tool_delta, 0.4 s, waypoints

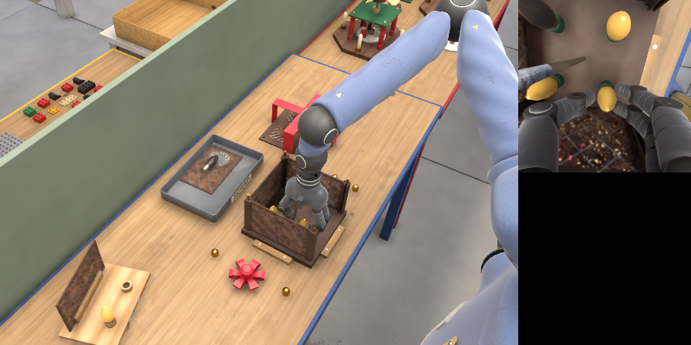R 142 1083 849, 0 100 -1, 89 -1 -45, 27, tips 0 -26 177, 15 24 178, -15 24 178. Base. Camera 1161, 2 72 70, 100 -2 0

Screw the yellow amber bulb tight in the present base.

R491498496501500490501t500500500i500500500m500501500 B500500500
